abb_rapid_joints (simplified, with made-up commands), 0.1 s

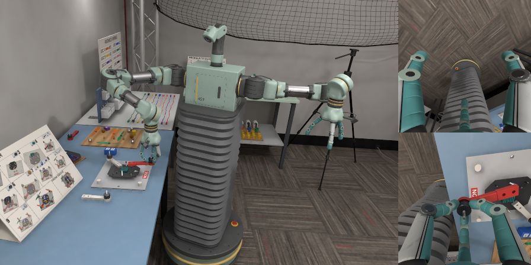R joints 94 38 -113 119 -121 84 -17, 415 -167 118, 0 0 -100, -28 -96 0, 22, tips 0 -20 146, 16 9 146, -17 9 146. L joints 93 110 -71 114 -138 142 -42, 204 579 304, 0 0 -100, 99 15 0, 142, tips 0 82 147, 71 -41 147, -71 -41 147. Torso joints 412. Base. Camera 1485 420 810, -87 -29 -41, -34 94 6
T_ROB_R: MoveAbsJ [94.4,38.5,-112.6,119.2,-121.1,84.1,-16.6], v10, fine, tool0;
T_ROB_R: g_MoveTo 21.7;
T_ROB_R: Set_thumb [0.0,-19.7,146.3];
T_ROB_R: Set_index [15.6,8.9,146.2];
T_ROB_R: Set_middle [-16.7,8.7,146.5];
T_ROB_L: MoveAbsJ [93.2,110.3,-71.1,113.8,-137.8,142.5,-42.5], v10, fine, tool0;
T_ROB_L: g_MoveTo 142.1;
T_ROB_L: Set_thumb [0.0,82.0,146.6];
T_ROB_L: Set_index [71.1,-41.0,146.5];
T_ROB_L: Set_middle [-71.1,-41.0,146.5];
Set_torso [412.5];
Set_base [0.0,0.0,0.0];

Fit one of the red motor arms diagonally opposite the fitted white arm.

T_ROB_R: MoveAbsJ [91.8,38.2,-110.8,114.5,-121.7,84.8,-7.3], v200, fine, tool0;
T_ROB_R: g_MoveTo 6.6;
T_ROB_R: Set_thumb [0.0,-3.5,138.3];
T_ROB_R: Set_index [-2.4,-2.8,135.2];
T_ROB_R: Set_middle [2.5,-5.0,134.5];
T_ROB_L: MoveAbsJ [93.2,110.3,-71.2,113.7,-137.8,142.5,-42.4], v10, fine, tool0;
Set_base [-0.1,-0.1,0.0];
